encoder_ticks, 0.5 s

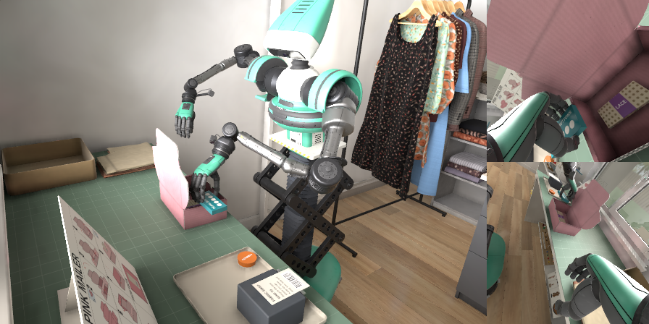R joints 63 113 -75 122 126 -44 -59, 340 -386 900, -1 0 -100, 64 77 -1, 51, tips 15 14 125, 21 80 125, 4 80 125, -12 80 122, -27 82 109. L joints 44 32 -48 113 13 -96 42, 515 143 868, 1 26 -97, -100 1 -1, 50, tips 15 -19 124, 21 -85 126, 4 -83 126, -13 -79 122, -27 -81 109. Torso joints 240. Base. Camera 991 1094 1440, -50 -77 -39, -85 53 3
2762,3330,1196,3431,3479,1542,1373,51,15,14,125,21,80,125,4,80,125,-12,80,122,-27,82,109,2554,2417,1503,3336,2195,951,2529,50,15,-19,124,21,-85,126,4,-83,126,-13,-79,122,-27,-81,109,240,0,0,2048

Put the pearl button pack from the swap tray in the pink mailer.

2763,3330,1197,3432,3480,1541,1373,51,15,14,125,22,80,125,4,80,125,-12,80,122,-27,82,109,2602,2211,1395,3186,2093,920,2593,35,16,-41,119,20,-77,126,5,-69,123,-13,-78,121,-27,-81,109,240,0,0,2048
